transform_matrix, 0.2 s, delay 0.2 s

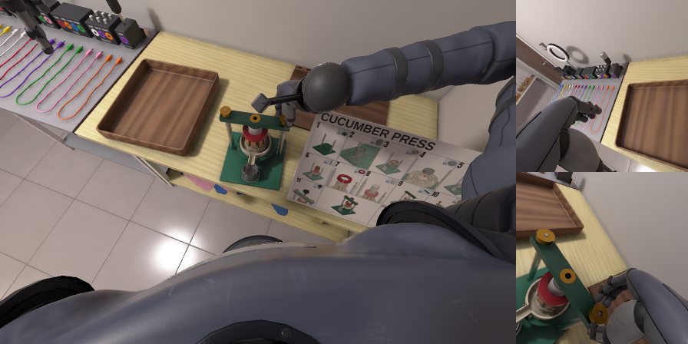R 437 -153 212, -1 -1 -100, 100 2 -1, 31, tips 15 24 125, 24 70 125, 6 69 124, -10 43 56, -22 41 51. L 552 270 430, 0 0 -100, -97 -26 0, 96, tips 15 12 123, 21 -106 124, 4 -106 125, -13 -107 122, -28 -104 102. Base. Head -12 66. Camera 109 -12 659, 40 -9 -91, -21 -98 0
right matrix: -0.024 1.000 -0.006 0.437 1.000 0.024 -0.010 -0.153 -0.010 -0.006 -1.000 0.212; gripper: 0.031; thumb: 0.015 0.024 0.125; index: 0.024 0.070 0.125; middle: 0.006 0.069 0.124; ring: -0.010 0.043 0.056; little: -0.022 0.041 0.051
left matrix: 0.260 -0.966 0.004 0.552 -0.966 -0.260 -0.002 0.270 0.003 -0.004 -1.000 0.430; gripper: 0.096; thumb: 0.015 0.012 0.123; index: 0.021 -0.106 0.124; middle: 0.004 -0.106 0.125; ring: -0.013 -0.107 0.122; little: -0.028 -0.104 0.102
base: 0.000 0.000 0.000
head: -0.210 1.153

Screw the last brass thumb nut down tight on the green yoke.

right matrix: -0.699 0.715 -0.002 0.436 0.715 0.699 -0.003 -0.153 -0.001 -0.003 -1.000 0.213; gripper: 0.032; thumb: 0.015 0.023 0.124; middle: 0.006 0.070 0.124; ring: -0.010 0.042 0.060; little: -0.022 0.040 0.054
left matrix: 0.260 -0.966 0.005 0.552 -0.966 -0.260 -0.001 0.269 0.002 -0.005 -1.000 0.430
